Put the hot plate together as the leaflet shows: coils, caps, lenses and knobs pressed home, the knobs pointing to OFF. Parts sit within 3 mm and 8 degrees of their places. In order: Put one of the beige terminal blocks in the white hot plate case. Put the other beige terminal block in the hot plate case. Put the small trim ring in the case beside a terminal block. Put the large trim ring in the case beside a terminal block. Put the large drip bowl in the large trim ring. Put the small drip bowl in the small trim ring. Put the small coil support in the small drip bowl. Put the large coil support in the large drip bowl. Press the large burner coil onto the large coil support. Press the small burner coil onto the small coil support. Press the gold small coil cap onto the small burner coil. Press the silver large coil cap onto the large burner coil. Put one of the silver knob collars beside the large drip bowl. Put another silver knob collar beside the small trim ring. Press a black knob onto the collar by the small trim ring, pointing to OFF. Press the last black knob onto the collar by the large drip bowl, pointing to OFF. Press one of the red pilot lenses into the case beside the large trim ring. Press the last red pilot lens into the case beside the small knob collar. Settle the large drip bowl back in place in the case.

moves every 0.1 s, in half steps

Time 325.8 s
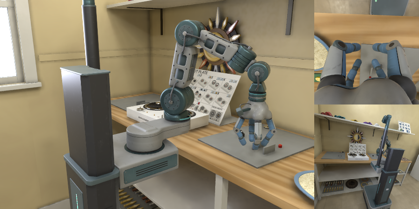C515 R593605494501600501514499599052t500464658i535500657m500536657r464500657e534506520

R560506613
R560506615
R560506613502500496500
R558506613
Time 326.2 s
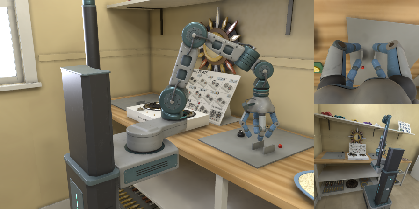C515 R605606518502600502514498599052t500464658i535500657m500536657r464500657e539508526

R558506613502500496500
R560506613502500496500
R560506613
R558506613504500496500
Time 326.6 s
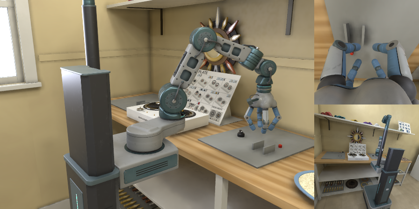C515 R616607539504600502514498599052t500464658i535500657m500536657r464500657e548512534

R558508613
R560508611502500496500
R560508611502500496500
R560506611504500496500
